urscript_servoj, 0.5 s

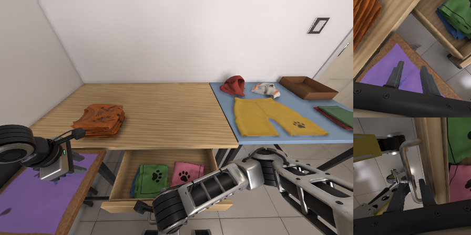R joints 51 10 -103 120 45 -94 22, 185 17 740, 3 0 -100, 100 1 3, 30. L joints 94 93 -112 136 65 -67 -10, 322 338 862, 27 0 -96, -82 -52 -23, 36. Torso joints 383. Base. Head 0 42. Camera 124 0 1263, 74 0 -67, 0 -100 0
servoj([0.8858, 0.1770, -1.8027, 2.0869, 0.7864, -1.6383, 0.3835]) # right
rq_move(186) # right
servoj([1.6402, 1.6235, -1.9561, 2.3751, 1.1307, -1.1728, -0.1821]) # left
rq_move(171) # left
set_torso([0.383])
set_base([0.000, 0.000, 0.0000])
set_head([-0.0013, 0.7324])

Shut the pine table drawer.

servoj([0.8568, 0.1822, -1.8383, 2.0287, 0.7410, -1.5824, 0.3608]) # right
rq_move(193) # right
servoj([1.6391, 1.6229, -1.9564, 2.3745, 1.1299, -1.1719, -0.1818]) # left
set_base([0.000, 0.000, 0.0002])
set_head([-0.0028, 0.7324])
